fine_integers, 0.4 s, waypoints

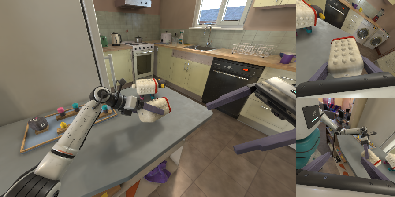R 336 -254 234, 18 84 -51, 98 -15 11, 128. L 583 -125 91, 14 -82 -55, -68 -48 55, 102. Base. Camera 158 -17 453, 83 -16 -54, -19 -98 0
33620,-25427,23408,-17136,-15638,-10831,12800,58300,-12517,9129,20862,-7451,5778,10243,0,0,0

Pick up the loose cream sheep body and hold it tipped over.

40997,-23456,21021,-13720,-17953,-14914,12800,55694,-12816,11988,19622,-4234,2059,9236,-19,-1,2
